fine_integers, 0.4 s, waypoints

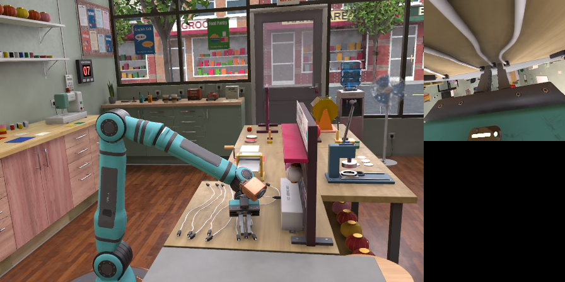R 658 -105 17, 16 -80 -57, 98 19 1, 14. Camera 837 -1277 611, -23 95 -22, 97 23 -4
65770,-10457,1716,14547,17625,-7535,1378

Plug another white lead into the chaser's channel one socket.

65797,-10447,2095,14510,17691,-7410,9
